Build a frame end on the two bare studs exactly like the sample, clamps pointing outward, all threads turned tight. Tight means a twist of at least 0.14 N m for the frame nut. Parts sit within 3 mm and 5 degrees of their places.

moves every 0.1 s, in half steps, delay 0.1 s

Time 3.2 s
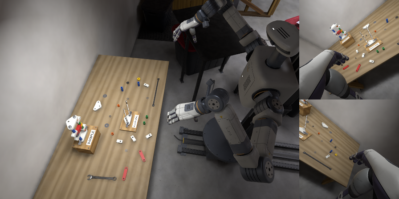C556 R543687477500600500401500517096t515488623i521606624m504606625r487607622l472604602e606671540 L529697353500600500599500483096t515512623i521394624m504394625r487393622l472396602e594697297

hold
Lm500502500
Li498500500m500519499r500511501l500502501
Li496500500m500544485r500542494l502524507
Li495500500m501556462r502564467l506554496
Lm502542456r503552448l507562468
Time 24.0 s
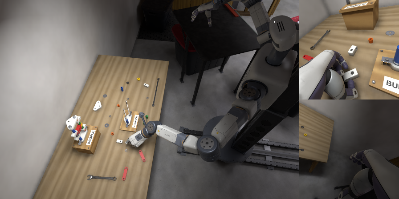C556 R573687518500600500415500553096t515488623i521606624m504606625r487607622l472604602e655670552 L461790367477594524582505557018t517476606i517430607m506456574r490460566l479461559e557717325

hold
hold
hold
Lt501495500i501505500
hold
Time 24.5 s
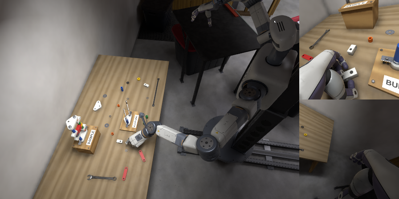C556 R573687518500600500415500553096t515488623i521606624m504606625r487607622l472604602e655670552 L461790367477594524582505557018t517476606i517430607m506456574r490460566l479461559e557717325

hold
Lt500498500i500505500
hold
Lt500498500i500505500
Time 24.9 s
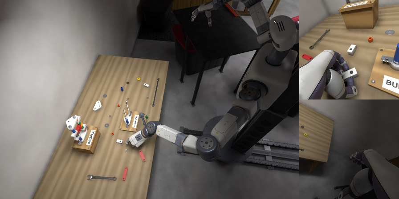C556 R573687518500600500415500553096t515488623i521606624m504606625r487607622l472604602e655670552 L461790367477594524582505557010t518471606i518435607m506456574r490460566l479461559e557717325

Lt500497500i501505500
Lt500497500i501505500
Lt500500499i500501499
Lt500497498i500503498m500500498r500500498l500500499
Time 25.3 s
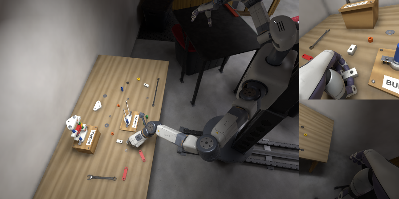C556 R573687518500600500415500553096t515488623i521606624m504606625r487607622l472604602e655670552 L461790367477594524582505557007t518470607i518440608m506456574r490460566l479461559e557717325

Lt501494496i501506496m500500497r500500497l500500497
Lt501493497m500500497l501500497
L500496500t501492497i502509496m500500497r500500497
L502486500t500493497m500500497r500500497l501499498
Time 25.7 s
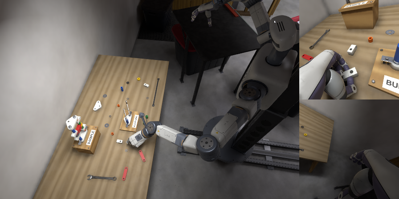C556 R573687518500600500415500553096t515488623i521606624m504606625r487607622l472604602e655670552 L461790367477594524582505557006t518469606i518440608m506456571r490460563l479461557e557717325

L498468500500502500500m500500497l500500498
L490448504500508500500m500500497r500500497l500500498
L474430514500516500500m500500497l500500498
L458420527500528500500m500500497r499500497l500499498
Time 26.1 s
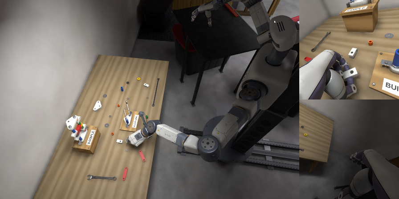C556 R573687518500600500415500553096t515488623i521606624m504606625r487607622l472604602e655670552 L461785367478594524583505555006t518469607i519440608m506456568r491460560l479460554e558715324

L445416537500536500500
L439414541500538500500m500500497r500499498l500499498
L445412543500540500500
L457408543500540500500
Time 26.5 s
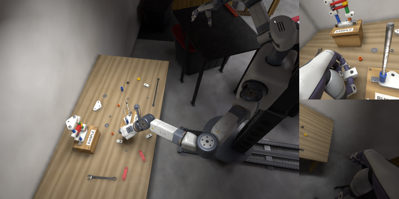C556 R573687518500600500415500553096t515488623i521606624m504606625r487607622l472604602e655670552 L449766375485594529594505533006t518468607i519440608m506456564r490459557l478459552e552714330

L473402540500540500500m500499499r499499499l500499499
L493398542500538500500
Re502500500 L511404542500538502500e488474514
L521410542500536502500r500498499
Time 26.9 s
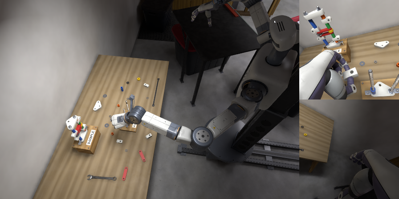C556 R573687518500600500415500553096t515488623i521606624m504606625r487607622l472604602e655670552 L445746383494594532600505506006t518468607i519440608m506455562r490458556l478458551e548710335

L523434536500532500500
L523460532500526500500
L514488522500518500500
L508506512500510500500
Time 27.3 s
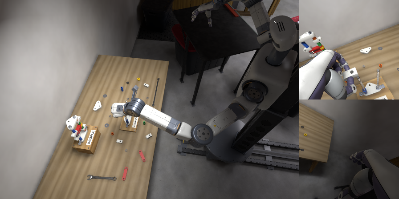C556 R573687518500600500415500553096t515488623i521606624m504606625r487607622l472604602e655670552 L450734390500594533599506485006t518468607i519440608m506455562r490457555l478458551e547708336

L502512504
hold
hold
hold
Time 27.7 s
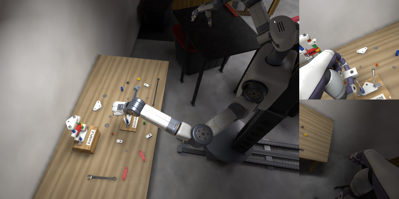C556 R573687518500600500415500553096t515488623i521606624m504606625r487607622l472604602e655670552 L451736391501594533598505483006t518468607i519440608m506455562r490457555l478458551e547708336

L500502498500498498500
L502506498502498496500
L502508498502498496500
L500510498502498496500
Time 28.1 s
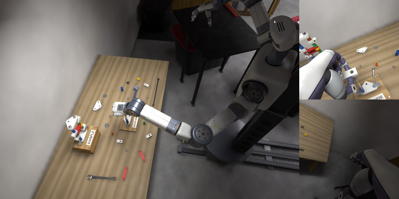C556 R573687518500600500415500553096t515488623i521606624m504606625r487607622l472604602e655670552 L451737391502594534599504483006t518468607i519440608m506455562r490457555l478458551e547708336

L500508498
L500508500
L500508500
L500508500
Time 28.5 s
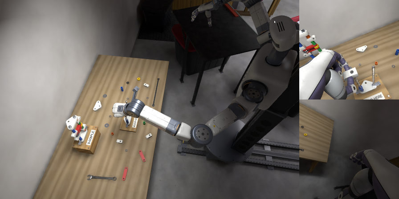C556 R573687518500600500415500553096t515488623i521606624m504606625r487607622l472604602e655670552 L451738391503594534599503484006t518468607i519440608m506455562r490457555l478458551e547709336

L500508500
L500508500
L500506500
L500504500
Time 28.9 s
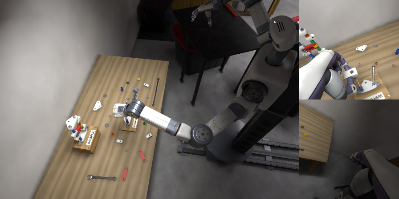C556 R573687518500600500415500553096t515488623i521606624m504606625r487607622l472604602e655670552 L451740391503594534599503484006t518468607i519440608m506455562r490457555l478458551e548710336

hold
hold
hold
L500510500
L500522500
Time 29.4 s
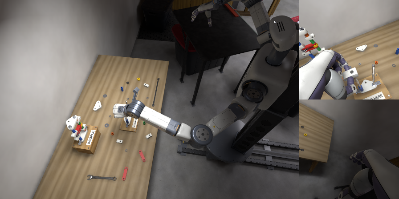C556 R573687518500600500415500553096t515488623i521606624m504606625r487607622l472604602e655670552 L451741391503594534599503484006t518468607i519440608m506455562r490457555l478458551e548710336

L500542500
L500556500
L500572500
L500582500
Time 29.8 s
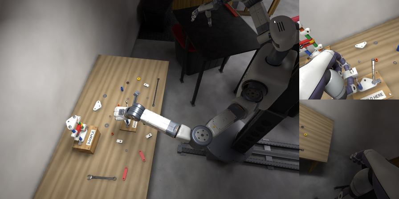C556 R573687518500600500415500553096t515488623i521606624m504606625r487607622l472604602e655670552 L451749391503594534599503484006t518468607i519440608m506455562r490457555l478458551e548712335

L500584498
L502580498
L502566500e500514502
L500550500e498508504
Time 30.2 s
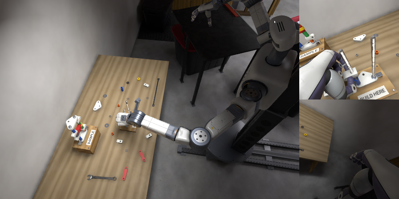C556 R573687518500600500415500553096t515488623i521606624m504606625r487607622l472604602e655670552 L451765391503594534599503484006t518468607i519440608m506455562r490457555l478458551e548716335

L500530500e500502502
L500516500
L500504500
hold
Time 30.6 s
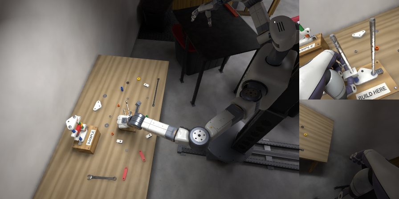C556 R573687518500600500415500553096t515488623i521606624m504606625r487607622l472604602e655670552 L451771391503594534599503484006t518468607i519440608m506455562r490457555l478458551e548717336

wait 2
Ri499500500m500493500r500499500
Ri497500500m500467494r500480501l501492504
Ri495500500m501444473r501448487l503463506
Ri495500500m502448457r502437457l507439486
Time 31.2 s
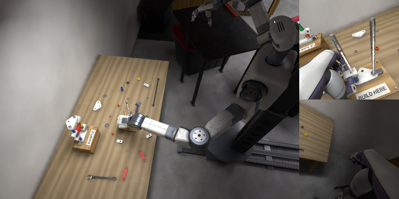C556 R573687518500600500415500553092t515488623i519606624m504585623r487595623l472600605e655670552 L451771391503594534599503484006t518468607i519440608m506455562r490457555l478458551e548717336

Rm501471460r502457447l506445457
Rr502485460l504473453
Rm501497491r501498486l501496471
Rm501500494r500500498l500501491
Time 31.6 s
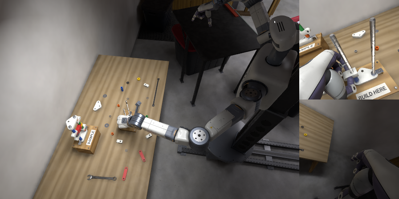C556 R573687518500600500415500553072t515488623i515605624m506544579r490540570l478538565e655670552 L451771391503594534599503484006t518468607i519440608m506455562r490457555l478458551e548717336

Rr500500497l501500497
Rr500500498
Rr500500498l500500499
Rr500500498
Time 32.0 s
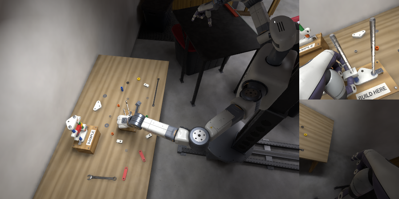C556 R573687518500600500415500553072t515488623i515605624m507544574r490540567l479539560e655670552 L451771391503594534599503484006t518468607i519440608m506455562r490457555l478458551e548717336

R498504494494500500500
R496508486488498500500
R494514478478498500500
R491518470468498503500
R489522458458500503500e498526512
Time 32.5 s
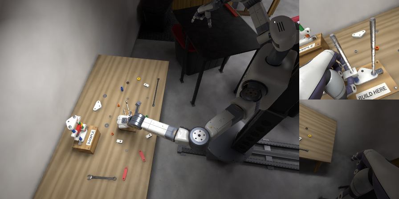C556 R572689515500599490415505552072t515488623i515605624m507544574r490540566l479539560e655673553 L451771391503594534599503484006t518468607i519440608m506455562r490457555l478458551e548717336

R487522448448500501500e498528512
R489516440440502499500e500532514
R489508436430504497500e498542516
R491496434422506495500e500548518
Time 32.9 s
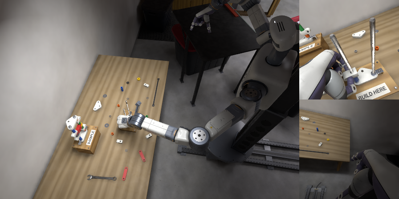C556 R570692502499589454415524547072t515488623i515605624m507544574r490540566l479539560e654680556 L451771391503594534599503484006t518468607i519440608m506455562r490457555l478458551e548717336

R491482436412510492500e500554518
R491466442402514488500e504556518
R489450454394520482500
R488434476388522476500
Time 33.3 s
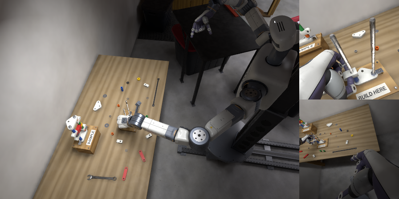C556 R568686488498545411421554529072t515488623i515605624m507544574r490540566l479539560e655691560 L451771391503594534599503484006t518468607i519440608m506455562r490457555l478458551e548717336

R482422500381524470500
R475418532377524462500e520566514
R467418567371526456500
R460428601367526450500
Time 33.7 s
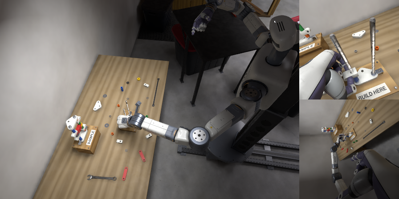C556 R563668489483468407439577485072t515488623i515605624m507544574r490540566l479539560e658703562 L451771391503594534599503484006t518468607i519440608m506455562r490457555l478458551e548717336

R452448629363524446500
R447476653365520444500e526562504
R445510671365518444500
R447546685363518442500
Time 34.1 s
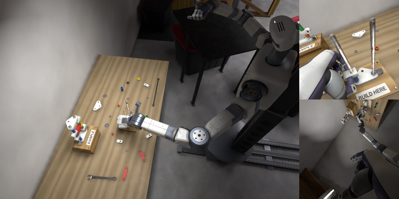C556 R553657514453421460457560433072t515488623i515605624m507544574r490540566l479539560e661714563 L451771391503594534599503484006t518468607i519440608m506455562r490457555l478458551e548717336

R453586689361518440500
R465620679363516442500
R477654666363516442500
R499670658365518446500
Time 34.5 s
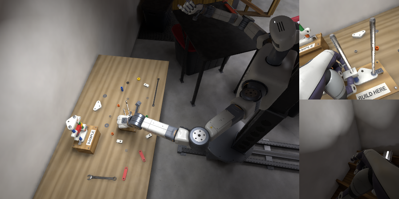C556 R542677558421456543458488410072t515488623i515605624m507544574r490540566l479539560e669728562 L451771391503594534599503484006t518468607i519440608m506455562r490457555l478458551e548717336

R533668669367528452500e548538493
R567662673371538460500e554538491
R591658654375542466500
R602652628381544470500
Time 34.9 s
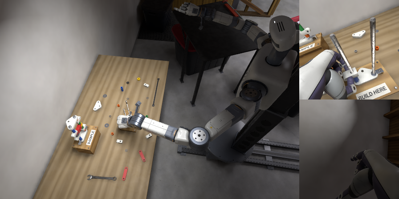C556 R548709588427524564436443448072t515488623i515605624m507544574r490540566l479539560e677733561 L451771391503594534599503484006t518468607i519440608m506455562r490457555l478458551e548717336

R606636594390542476500e550512493
R607622568398542480500e546512491 Lt501493497
R605604544408538482500e542510491
R599586530418536483500e538504493
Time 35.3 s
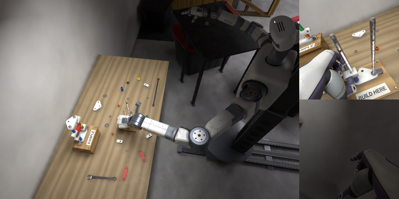C556 R569739607452579539420442518072t515488623i515605624m507544574r490540566l479539560e687736560 L451771391503594534599503484006t518468607i519440608m506455562r490457555l478458551e548717336

R588572516426532487500e534502493
R578556507436530489500e530500493
R566542501448526489500e524498496
R554532497456522491500e518496498
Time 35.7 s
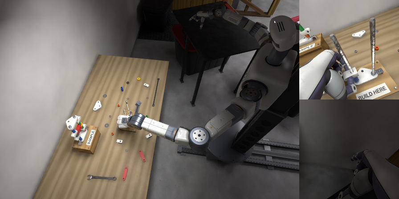C556 R590756610465594498426474563072t515488623i515605624m507544574r490540566l479539560e696736558 L451771391503594534599503484006t519469607i519440608m506455562r490457555l478458551e548717336

R542524495466516493500e514498498
R530516495476512494500
R520508498484508496500
R510504500
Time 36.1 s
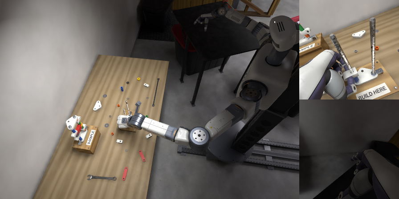C556 R598761608469593480433493574072t515488623i515605624m507544574r490540566l479539560e698736558 L451771391503594534599503484006t519469607i519440608m506455562r490457555l478458551e548717336

hold
hold
hold
hold
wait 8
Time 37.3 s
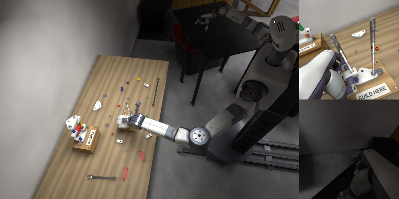C556 R599761608469593479434495575072t515488623i515605624m507544574r490540566l479539560e698736558 L451771391503594534599503484006t519469607i519440608m506455562r490457555l478458551e548717336

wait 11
Lt500495497i500506497
Lt500498499i500502499
Lt500501500i500499500
Lt500504501i500497500
Lt500506501i500494500m500500501
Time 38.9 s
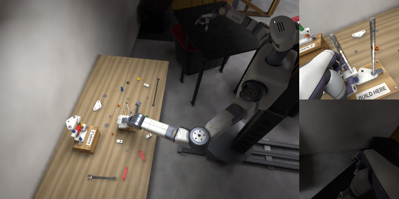C556 R599761608469593479434495575072t515488623i515605624m507544574r490540566l479539560e698736558 L451771391503594534599503484007t519469607i518439608m506455562r490457555l478458551e548717336

Lt499508499i499492499m500501505r500501502l500501501
Lt499503499i499495500m500502507r500502506l501502505
Lt499500499m500502508r500502504l500502504
Lm500500506r500502507l501502506
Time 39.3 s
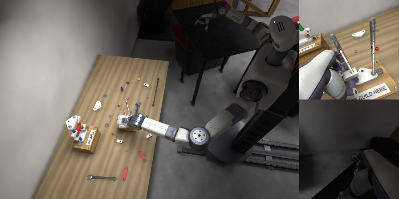C556 R599761608469593479434495575072t515488623i515605624m507544574r490540566l479539560e698736558 L451771391503594534599503484017t518476607i518432608m506456567r490458558l478459552e548717336

Lm500499505
Lr500501505l501501504
Lr500500502
L500498498
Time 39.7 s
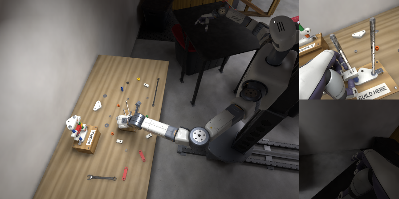C556 R599761608469593479434495575072t515488623i515605624m507544574r490540566l479539560e698736558 L451771391503594534599503484016t518474607i517432608m506456574r490460565l479461559e548717336

L500492494r500500501
L502482486500502500500
L514472472500506500500
L531470459500510500500
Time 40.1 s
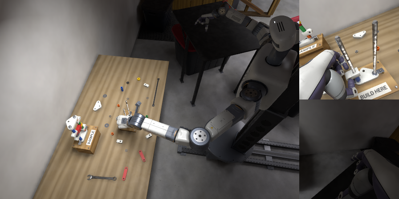C556 R599761608469593479434495575072t515488623i515605624m507544574r490540566l479539560e698736558 L451769389503594534599503483016t518474607i517432608m506456574r490460566l479461559e549717335

L565486463500518500500
L592506480502528500500
L600526514502536500500
R500500500 L593530544500538500500
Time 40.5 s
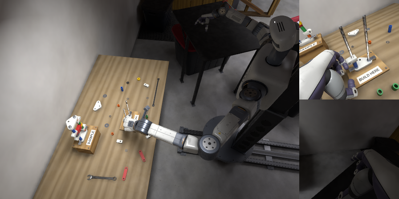C556 R599761608469593479434495575072t515488623i515605624m507544574r490540566l479539560e698736558 L465767383508594534595503469016t518474607i517432608m506456574r490460566l479461559e557714325

L591520562500538500500
L595502560500536498500
L601486552500534498500
L603474546500532498500
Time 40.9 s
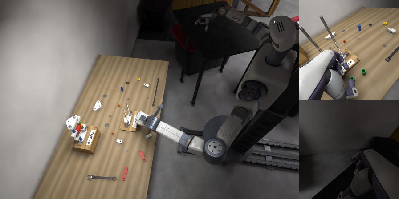C556 R598761608469593479434495575072t515488623i515605624m507544574r490540566l479539560e698736558 L485770395516594530584503446016t518474607i517432608m506456574r490460566l479461559e562713320

L603468540502530498500
L603466538502530498500
L605464534500528500500
L601462532500526500500
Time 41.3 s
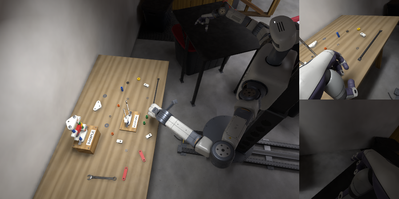C556 R599761608469593479434495575072t515488623i515605624m507544574r490540566l479539560e698736558 L508763403522594526569503428016t518474607i517432608m506456574r490460566l479461559e570709314

L590464526500524498500
L572470521500520498500
L552478515502514498500
L536486509502508498500
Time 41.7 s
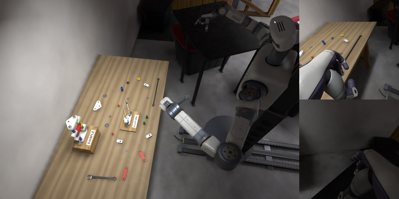C556 R599761608469593479434495575072t515488623i515605624m507544574r490540566l479539560e698736558 L523757408526594522560503420016t518474607i517432608m506456574r490460566l479461559e573707312

L518492504500504500500
L506498502500502500500
hold
hold
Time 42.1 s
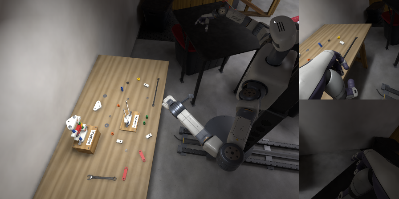C556 R599761608469593479434495575072t515488623i515605624m507544574r490540566l479539560e698736558 L526756408526594522557503418016t518474607i517432608m506456574r490460566l479461559e574706311

hold
hold
B501500503
B502501510
B503502519
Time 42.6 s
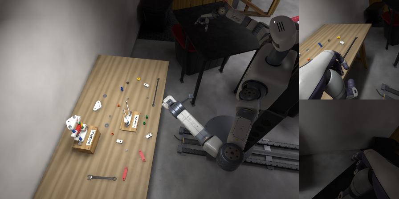C556 R596761608469593479433495574072t515488623i515605624m507544574r490540566l479539560e697736558 L526756407526594522558503419016t518474607i517432608m506456574r490460566l479461559e575706310

B505502529
B507502537
B509503546
B511503553
